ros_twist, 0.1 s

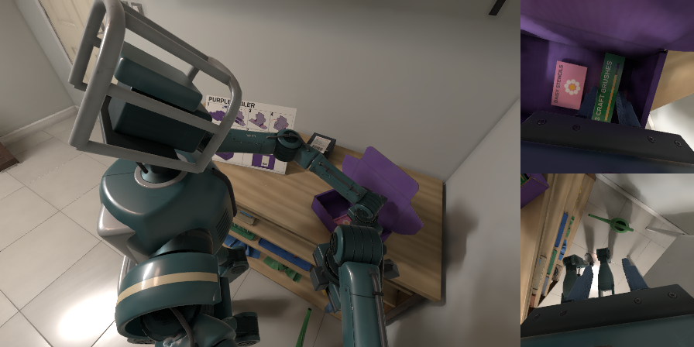R 328 -219 242, 0 1 -100, -1 -100 -1, 52. L 605 -3 41, 27 7 -96, 22 -97 -1, 34. Base. Camera 143 -357 776, 16 69 -71, 98 -20 3

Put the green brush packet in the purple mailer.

right_twist: {linear: {x: 0.000, y: 0.000, z: 0.000}, angular: {x: 0.00, y: 0.00, z: 0.00}}
right_gripper: {position: 0.052}
left_twist: {linear: {x: 0.000, y: -0.003, z: -0.048}, angular: {x: 0.02, y: 0.00, z: 0.02}}
left_gripper: {position: 0.031}
cmd_vel: {linear: {x: 0.000, y: 0.000}, angular: {z: 0.00}}
